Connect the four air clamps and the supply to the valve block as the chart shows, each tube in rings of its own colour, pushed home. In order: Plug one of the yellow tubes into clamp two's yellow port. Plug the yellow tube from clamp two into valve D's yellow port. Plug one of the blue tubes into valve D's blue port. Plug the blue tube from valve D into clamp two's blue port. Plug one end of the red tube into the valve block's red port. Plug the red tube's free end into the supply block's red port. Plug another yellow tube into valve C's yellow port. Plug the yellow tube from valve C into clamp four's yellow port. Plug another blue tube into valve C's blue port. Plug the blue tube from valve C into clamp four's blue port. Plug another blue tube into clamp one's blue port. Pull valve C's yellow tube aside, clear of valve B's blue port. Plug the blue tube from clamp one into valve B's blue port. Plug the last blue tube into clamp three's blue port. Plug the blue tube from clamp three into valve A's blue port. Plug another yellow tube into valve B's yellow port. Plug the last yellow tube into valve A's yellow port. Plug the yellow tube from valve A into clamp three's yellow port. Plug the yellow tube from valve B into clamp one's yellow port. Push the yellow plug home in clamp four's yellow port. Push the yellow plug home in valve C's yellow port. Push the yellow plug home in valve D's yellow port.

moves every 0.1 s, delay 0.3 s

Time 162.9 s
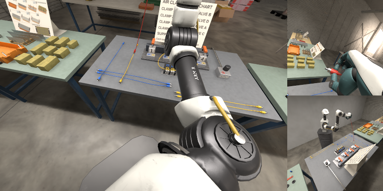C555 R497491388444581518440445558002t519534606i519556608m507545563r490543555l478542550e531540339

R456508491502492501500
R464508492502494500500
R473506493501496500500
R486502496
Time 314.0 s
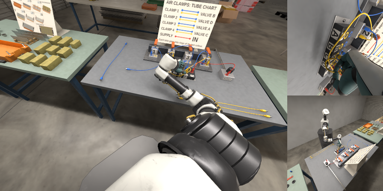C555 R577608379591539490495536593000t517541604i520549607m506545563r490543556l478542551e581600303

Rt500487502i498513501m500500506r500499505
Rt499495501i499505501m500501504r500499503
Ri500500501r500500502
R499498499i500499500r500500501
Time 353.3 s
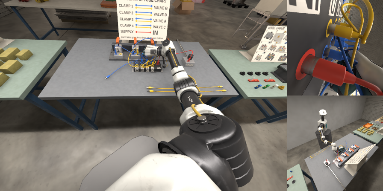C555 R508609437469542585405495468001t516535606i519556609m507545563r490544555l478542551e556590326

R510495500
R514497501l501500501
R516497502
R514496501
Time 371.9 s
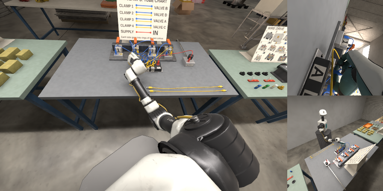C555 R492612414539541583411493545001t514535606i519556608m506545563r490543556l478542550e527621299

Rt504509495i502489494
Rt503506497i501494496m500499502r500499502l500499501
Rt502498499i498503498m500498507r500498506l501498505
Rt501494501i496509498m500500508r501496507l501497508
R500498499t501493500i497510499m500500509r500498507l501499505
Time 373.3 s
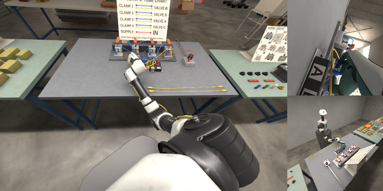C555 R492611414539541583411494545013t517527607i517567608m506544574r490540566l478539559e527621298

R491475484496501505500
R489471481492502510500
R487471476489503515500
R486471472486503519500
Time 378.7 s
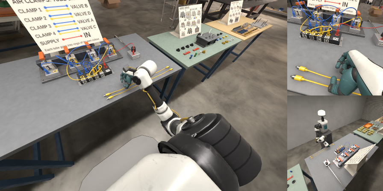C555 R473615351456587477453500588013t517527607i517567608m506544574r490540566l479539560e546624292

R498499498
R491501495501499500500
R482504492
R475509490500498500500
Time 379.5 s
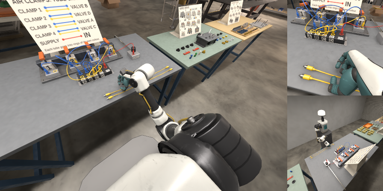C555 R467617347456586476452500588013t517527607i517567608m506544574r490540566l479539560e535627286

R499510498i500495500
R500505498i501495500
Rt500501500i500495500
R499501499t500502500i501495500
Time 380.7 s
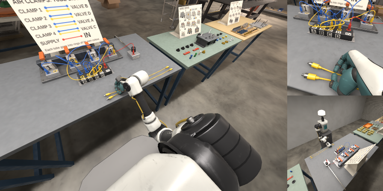C555 R462625346456586475450500587000t518536606i519552608m506543574r490540566l479539560e528629278

R497495503t500506496i501494496m500500499r500500499l500500499
R495494505t501514492i503487491m500500497r500500497l500500497
R493494508t501515491i503487490
R491496510t500510494i502491494m500500497r500500497l501500497
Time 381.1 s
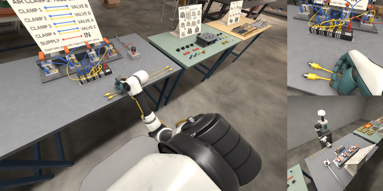C555 R462625346456586475450500587000t518537607i520551608m506543574r490540566l479539560e528629279

R491498512m500500497r500500497l501501498
R491500512m500500497l501501498
R492501511m500500497r500500497l500500498
R493502508m500500497l500500498
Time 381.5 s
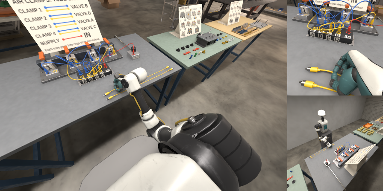C555 R460624349456586475450500587000t519537607i519550608m506544571r490540563l479539557e525628282

R496502504m500500497r500501497l500500498
R498501502m500500497r500501497l500501498
Rm500500497l500501498
Rm500501498r500501498
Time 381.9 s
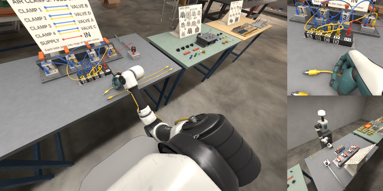C555 R456625354456586475450500587000t519537607i519550608m507544567r490540560l479540554e522626285

Rl500501499
Rm500501499r500501499
Rt500511494r499502499
Ri502490493
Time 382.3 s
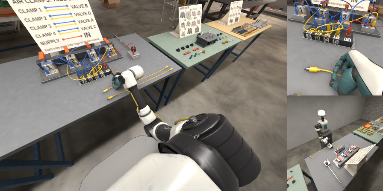C555 R456625355456586475450500587000t519537607i519550608m507544563r490541557l478541552e522626286

hold
Rt500512493
Ri502489493
Ri502489492
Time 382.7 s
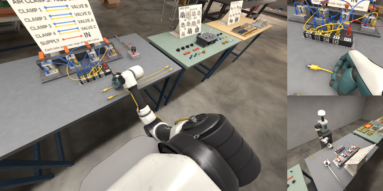C555 R456625355456586475450500587000t519537607i519550608m507545562r490543556l478542551e522626286

Rt500513493
hold
Rt501514492i503488492
hold
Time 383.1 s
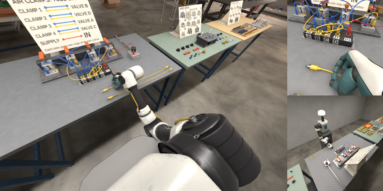C555 R456625355456586475450500587000t519537607i520550608m507545562r490543556l478542551e522626286

Ri503487491
Rt501515491
Rt501513492i503490492m500500501r500500501
Rt500504497i501500497m500500504r500498503l500500502
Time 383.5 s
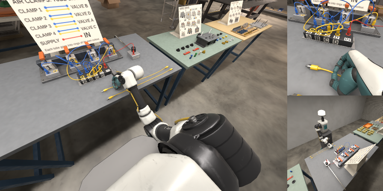C555 R456625355456586475450500587000t519537607i519550608m507545562r490543556l478542551e522626286

Rt499494500i499512499m500499509r500498505l501497505
Rt499491499i498515500m500499507r500498508l501497507
Rt499488501i498515501m500500506
Rt499491501i499507501m500500504r500500504l500500504
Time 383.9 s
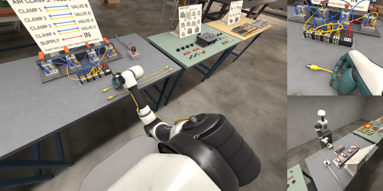C555 R456625355456586475450500587000t519538606i519551608m507545564r490542557l478542551e522626286

Rt499497501i499504501r500500502l500500502
hold
R500497499t500501500i500499500
R502494500t500504499i500496499m500500498r500500498l501501498
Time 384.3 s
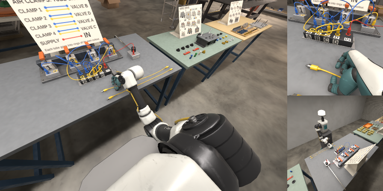C555 R456625355456586475450500587013t518527606i518567607m507544572r490540565l479539559e522626285

R505488502m500500497r500500497
R507483503t500499500i500501500m500500501r500500501l500500501
R507479503i500502501l500499501
R505476502t500498501
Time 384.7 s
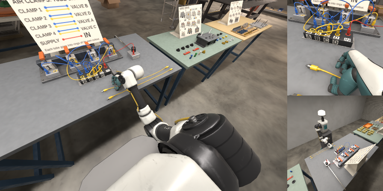C555 R456625355456586475450500587012t517528606i517566607m507544573r490540565l479539559e522626286

R500479499500497500500
R493488494499493500500
R488497491499491500500
R485500491500490500500
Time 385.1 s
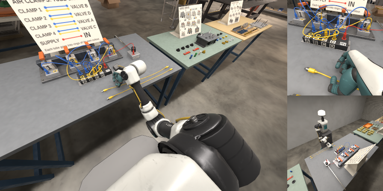C555 R459617357456586475450500587013t517527606i518566608m507544574r490540566l479539559e524624291

R488500493501492500500
hold
hold
hold
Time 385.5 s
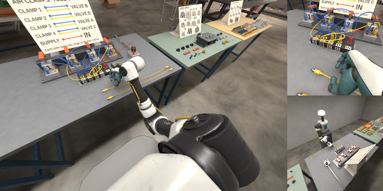C555 R455615354460586470441501580013t517528607i518566608m507544574r490540566l479539559e521622294

hold
R492501492500502500500
R484504486500504500500
R479509481500505500500
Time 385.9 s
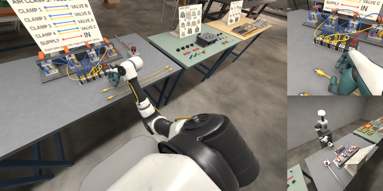C555 R454615353461586469438500578013t517528607i518566608m507544574r490540566l479539559e519622294

R480512482501506500500
R485516486
R492517492500502500500t500505500i500495500
R497514497
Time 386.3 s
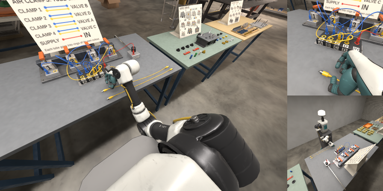C555 R449617349459586470441500581013t517528607i518566608m507544574r490540566l479539559e511623286

R499510498i500495500
R499504498i501495500
Rt500501500i501495500
Rt500501500i501495500
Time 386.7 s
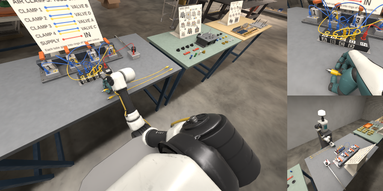C555 R445624346458586472445500583008t517531607i518563608m507544574r490540566l479539559e507625277

R500501499t500501499i500497498
Rt501510495i502489494m500500497r500500497l500501498
Rt502518490i503483489l501500497
Rt502519489i504482489m500500497r500500497l501501497
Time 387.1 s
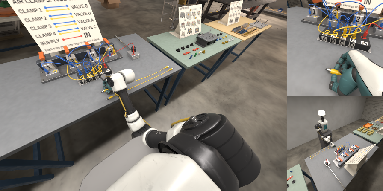C555 R444625346458586472445500583003t517533606i519558608m507544574r490540566l479539559e507625276

Rm500500497r500500497l501501498
R500498499t502519490m500500497r500500497l501500498
R501491499m500500497r500500497l500500498
R502482501502500499500t502519489m500500497r500500497l500500498
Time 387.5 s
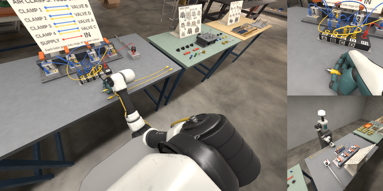C555 R444625346458586472445500583001t518534605i519556607m507544571r490540563l479539557e507625276

R508471506506498497500t502515492i503486491m500500497l500500498
R514464511511496495500t501510494i502490494m500500497r500501497l500501498
R524462517517495492500t501508496i502492496m500500497l500501498
R530463521522493490500m500500497r500501498
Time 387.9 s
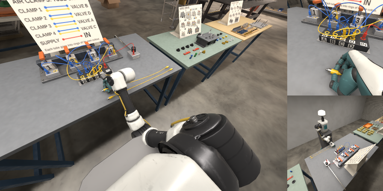C555 R445622346458587473445499583001t518535606i519556607m507544568r490540560l479540554e506624277

R533463524525492489500m500501498r500501499l500501499
R532463525525492488500
R528464524525492488500
R523465524524492489500i500491495r500501499
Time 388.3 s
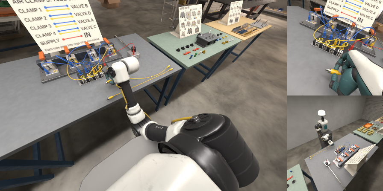C555 R454608354469595491438487578001t518534606i520557608m507544564r490541557l478541552e507621287

R518469524522492490500
R514475523518493491500
R510482522515494493500t501510495i502490495r499501500
R507486519512495494500t501512494i502489493
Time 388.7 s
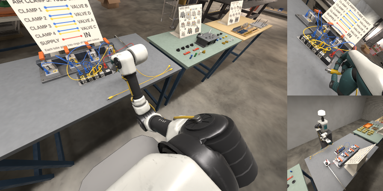C555 R467594366484596523427473563002t518534606i519557608m507545563r490542556l478542551e511618298

R504491512508497496500t502514493i503487492
Rt502513493
Rt501508496i502491496m500500499r500501499
hold
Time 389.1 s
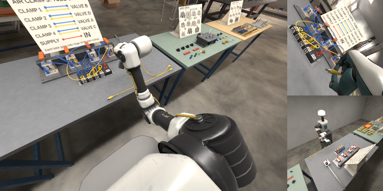C555 R472586376492590543418469549002t518534606i518557608m507545563r490543556l478542551e516614305

Ri502491495
hold
B500501500
B502506499
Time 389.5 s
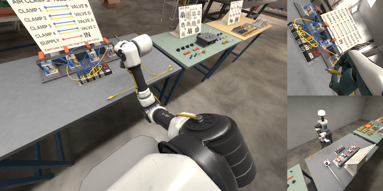C555 R472585377492589546418469547002t518534606i519557608m507545562r490543556l478542551e517614306

B504515498
B507525498
B510535497
B513544496
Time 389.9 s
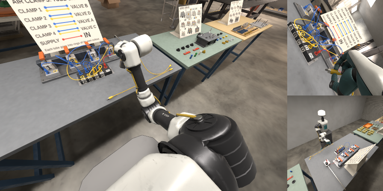C555 R472585377492589545418468547002t518534606i519557608m507545562r490543556l478542551e516614305

B516552496
B517558496
B518563495
B519567494
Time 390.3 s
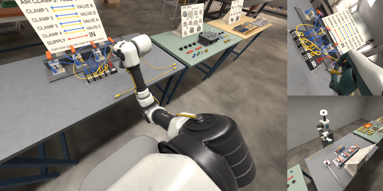C555 R471585377492589545418469547002t518534606i519557608m507545562r490543556l478542551e514614305

B520567494
B520567494
B519564495
B518561495
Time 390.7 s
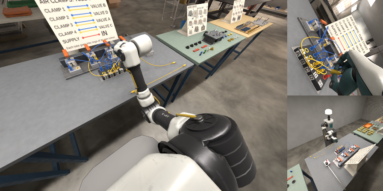C555 R472585377492589545418469547002t518534606i519557608m507545562r490543556l478542551e516614305

B516556495
B514550496
B512541497
B510533497
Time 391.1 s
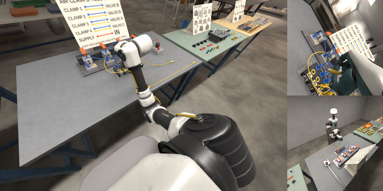C555 R473585378492589545418469547002t518534606i519557608m507545562r490543556l478542551e518614306

B507522498
B503512499
hold
hold
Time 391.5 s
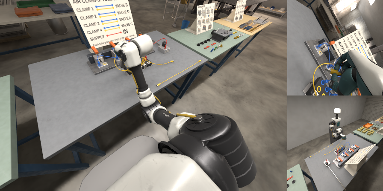C555 R473585378492589546418469547002t518534606i519557608m507545562r490543556l478542551e519614307

hold
hold
hold
hold
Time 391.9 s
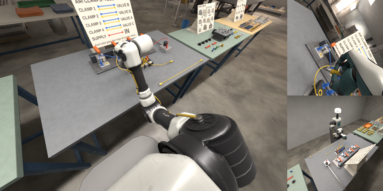C555 R473585377492589546418468547002t518534606i519557608m507545562r490543556l478542551e518614306

hold
hold
hold
Rt502509496m500500501
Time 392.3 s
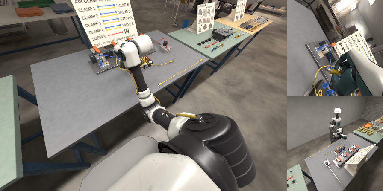C555 R472585377492589545418469547002t518534606i519557608m507545562r490543556l478542551e517614306

R500498499501500500500
R503496505505498497500
R506495512510495495500
R509501518514493492500
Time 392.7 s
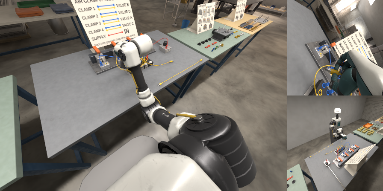C555 R472585377492589545418469547002t518534606i519557608m507545562r490543556l478542551e517614306

R512510521516491489500t502510495i501490494
R514517523518490486500t502512494i502489493
R515521525520489485500t502514493i503487492
R515523523520488485500t502516491i502485490
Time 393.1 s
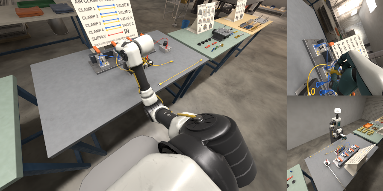C555 R475585383495583556413469538002t518534606i519557608m507545563r490543556l478542551e522614307

R515522521520489486500t503518490i500483488
R514518518518490487500t503519489
R513513516516492489500t503517490i504484489
R511511513514494491500t502513493i503488492m500500499l500500499
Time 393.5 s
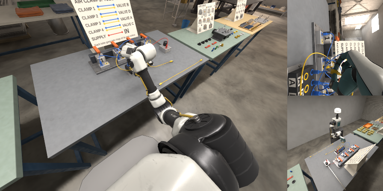C555 R481593394501566575403481517001t518534606i519556608m507545563r490543556l478542551e535617306

R509513510512495493500t501508496i502492495
R506514505508497495500
R503515502504499498500
R501509500l501500501
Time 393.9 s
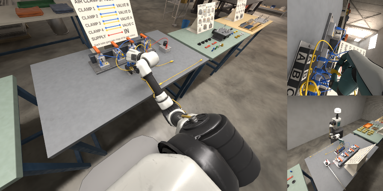C555 R486599402500546589400495503001t519534606i519556608m507545563r490543556l478542551e546617303

hold
Rt500509496i501490495m500500501
hold
R500498498
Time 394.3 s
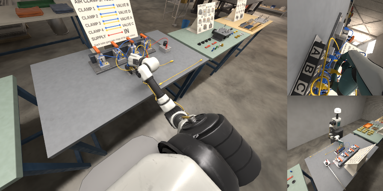C555 R488605404500539592400500500002t519534606i520557608m507545562r490544555l478542550e549619300

R502500498501500502500
R505502498502500504500
R504505498
R502506499
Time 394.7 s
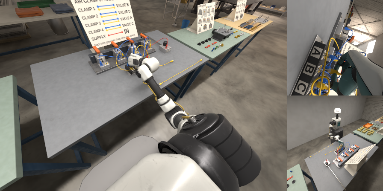C555 R488605404500539592400499500002t518534606i519556608m507545563r490544556l478542551e550619300

R500507499
R499507499
R499507498
R500508499t501511495i502489494
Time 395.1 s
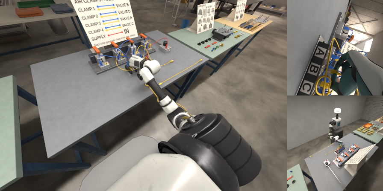C555 R489607404498538593400496500002t518534606i519556608m507545563r490544556l478542551e553619299

R501510499t502513494i502488493
R501512500t503514492i502486491
Rt504516491i501484490
Rt505518490i502482488
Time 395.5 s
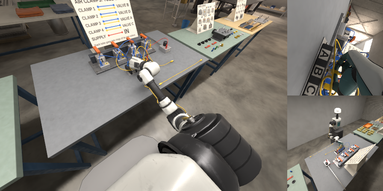C555 R489610404498537593400496499002t517534606i519557608m507545563r490544556l478542551e553620298

Rt506519489i503481487
hold
hold
hold
